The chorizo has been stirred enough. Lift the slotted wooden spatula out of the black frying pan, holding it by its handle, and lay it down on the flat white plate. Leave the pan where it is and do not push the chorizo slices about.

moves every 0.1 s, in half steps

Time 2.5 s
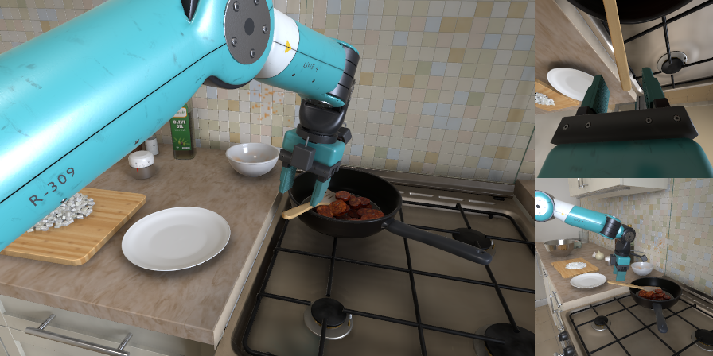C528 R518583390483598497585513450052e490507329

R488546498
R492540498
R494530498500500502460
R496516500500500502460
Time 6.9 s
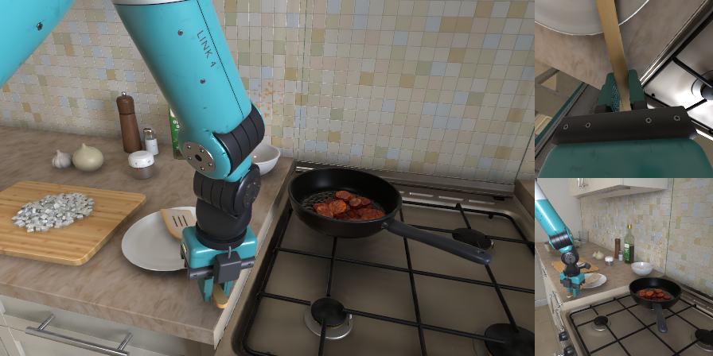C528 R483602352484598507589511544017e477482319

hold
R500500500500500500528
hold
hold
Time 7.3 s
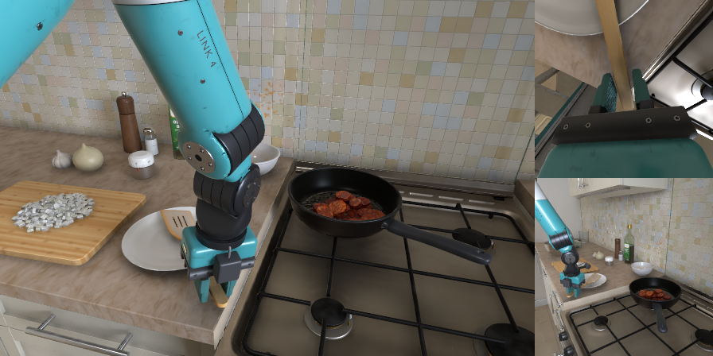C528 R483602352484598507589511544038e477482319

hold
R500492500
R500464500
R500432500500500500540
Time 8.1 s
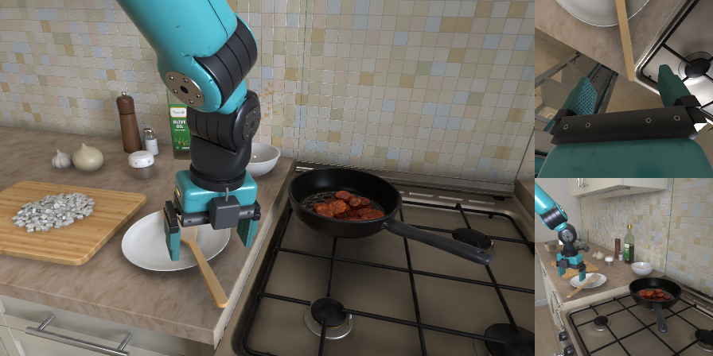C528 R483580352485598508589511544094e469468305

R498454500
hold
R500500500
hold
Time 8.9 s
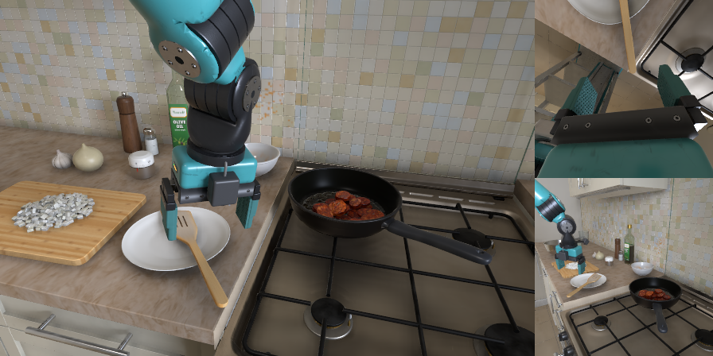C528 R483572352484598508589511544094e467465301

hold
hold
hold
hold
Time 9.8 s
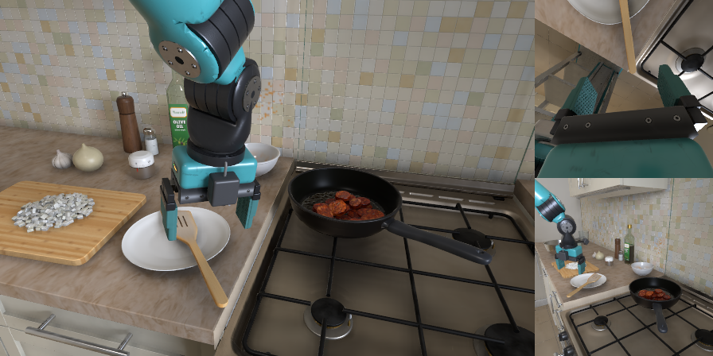C528 R483572352484598508589511544094e467465301

hold
hold
hold
hold
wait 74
done
